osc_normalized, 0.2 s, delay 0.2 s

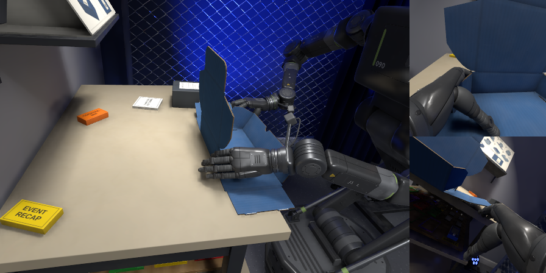R 442 -243 770, 62 6 -78, 79 -2 62, 96, tips 15 -12 123, 21 106 124, 4 106 125, -13 107 122, -28 103 103. L 595 94 823, 38 -67 -64, -92 -23 -30, 96, tips 25 34 112, 21 -77 124, 4 -106 125, -14 -121 117, -32 -112 97. Base. Camera 780 648 1234, -19 -84 -50, -98 18 8

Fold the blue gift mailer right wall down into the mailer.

[0.017, 0.105, 0.163, 0.143, 0.001, 0.011, -1.00, 0.000, 0.000, 0.000, 0.000, 0.000, 0.000, 0.000, 0.000, 0.000, 0.000, 0.000, 0.000, 0.000, 0.000, 0.000, 0.000, 0.000, 0.000, 0.000, 0.000, 0.000, -1.00, -0.008, -0.027, 0.018, -0.002, -0.007, 0.006, 0.000, 0.000, 0.000, 0.000, 0.000, 0.000, 0.000, 0.000, 0.000, 0.000, 0.000, 0.000]
